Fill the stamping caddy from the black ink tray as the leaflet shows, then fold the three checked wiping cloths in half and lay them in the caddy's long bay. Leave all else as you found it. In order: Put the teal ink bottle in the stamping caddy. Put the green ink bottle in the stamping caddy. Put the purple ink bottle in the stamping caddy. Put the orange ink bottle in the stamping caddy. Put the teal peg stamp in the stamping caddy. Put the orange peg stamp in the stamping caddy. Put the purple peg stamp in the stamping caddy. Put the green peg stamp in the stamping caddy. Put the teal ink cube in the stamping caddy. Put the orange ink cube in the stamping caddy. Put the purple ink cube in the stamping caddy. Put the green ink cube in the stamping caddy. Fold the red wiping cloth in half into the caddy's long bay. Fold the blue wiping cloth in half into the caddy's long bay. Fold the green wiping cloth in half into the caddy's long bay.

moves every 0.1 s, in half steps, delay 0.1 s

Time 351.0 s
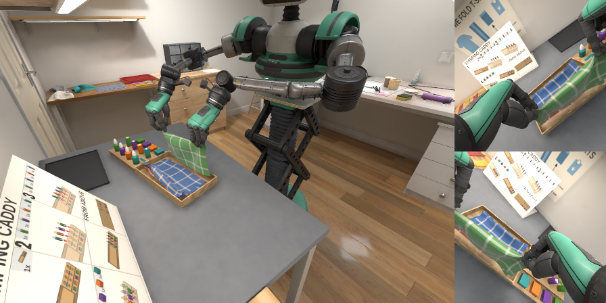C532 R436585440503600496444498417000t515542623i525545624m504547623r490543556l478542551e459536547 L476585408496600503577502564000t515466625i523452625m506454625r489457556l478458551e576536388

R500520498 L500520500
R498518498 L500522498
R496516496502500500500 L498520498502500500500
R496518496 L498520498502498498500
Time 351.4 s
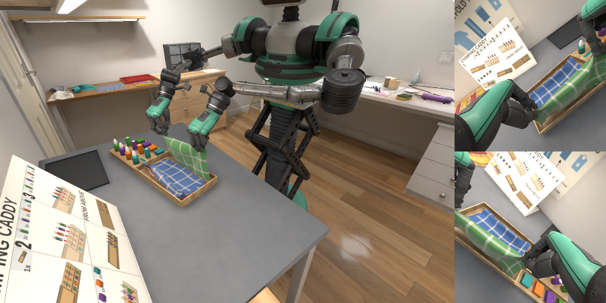C532 R436589440504600497444500417000t515542623i525545624m504547623r490543556l478542551e459537546 L476589408497600504577500564000t515466625i523452625m506454625r489457556l478458551e576537388

R496518496502500498500 L498518496502498498500
R496518494502500498500 L496518494502500498500
R496516492502500498500 L494518492502500498500
R494516492504500498500 L494518492502500498500
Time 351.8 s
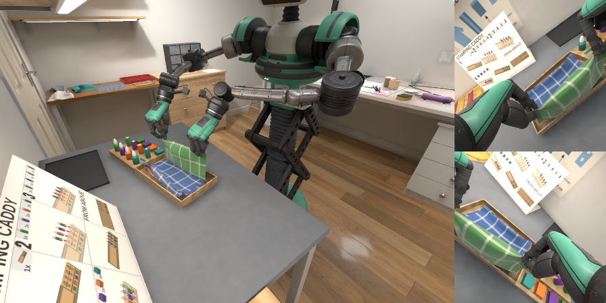C532 R435593439505600498444502417000t515542623i525545624m504547623r490543556l478542551e459538544 L475593407498600505577498564000t515466625i523452625m506454625r489457556l478458551e575539389

R494514492 L491516490504500496500
R491514490502500500500 L491514490
R491514490504502498500 L489512489502500498500
R491514488 L489512489502500498500
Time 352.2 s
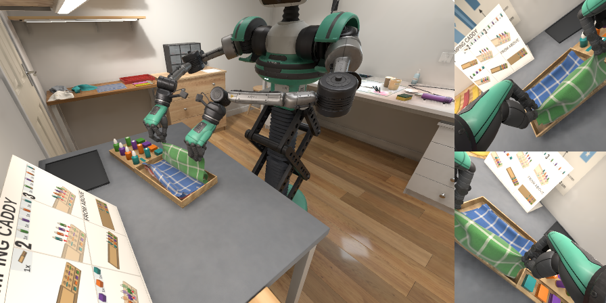C532 R434596437507600500444504417000t515542623i525545624m504547623r490543556l478542551e459539541 L473597405500600507577495564000t515466625i523452625m506454625r489457556l478458551e574540390

R491512488504500498500 L489510487502500498500
R491512490 L489510487502500498500
R489512491502500500500 L487510487502500498500e486494505
R489512489502500500500 L487510487502500498500
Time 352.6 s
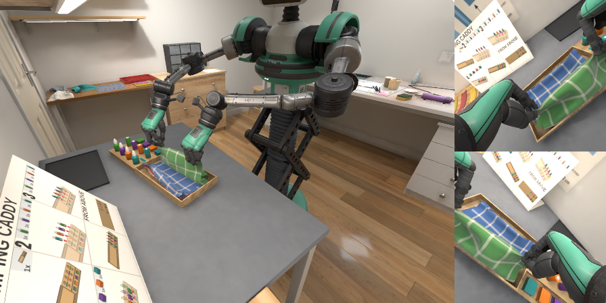C532 R431599435509600503444507417000t515542623i525545624m504547623r490543556l478542551e459540536 L471600402503600509577492564000t515466625i523452625m506454625r489457556l478458551e571540392

R489512489502500498500 L489510485502500498500
R489510489504500498500 L489512487502500498500
R489510489 L489510487502500498500
R489510487502500500500 L489508487502500498500
